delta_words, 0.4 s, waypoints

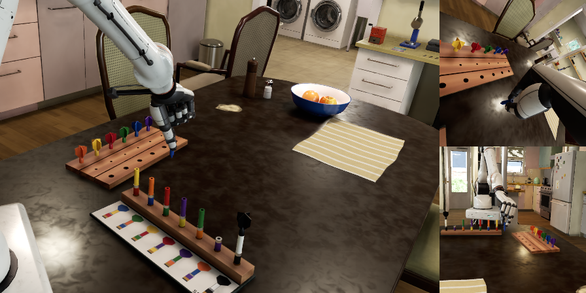R -75 534 1073, 26 97 3, -2 -2 100, 0, tips 21 51 177, 23 79 179, 9 64 89, -14 60 80, -31 59 73. Camera 659, 5 45 89, 99 -11 0

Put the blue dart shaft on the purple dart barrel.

R right 42 up 9 near 94 tipnear 1 cw 1t501508498i501491497m500499500r500500500l501500500
